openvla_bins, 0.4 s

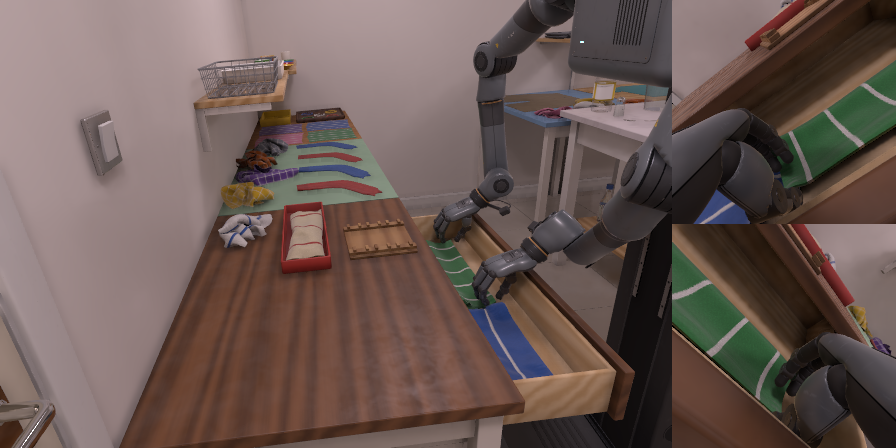R 355 43 1357, -9 81 57, -99 -4 -11, 29, tips 17 24 123, 26 70 124, 6 69 124, -15 69 121. L 378 170 1066, -9 89 46, 99 5 10, 29, tips 17 -24 123, 26 -69 125, 6 -69 125, -15 -69 121. Base. Camera 1325, -8 -91 -41

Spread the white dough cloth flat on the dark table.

131 124 126 130 132 118 75 128 128 128 128 128 128 128 128 128 128 128 128 130 123 126 128 133 117 76 128 128 128 128 128 128 128 128 128 128 128 128 128 128 128
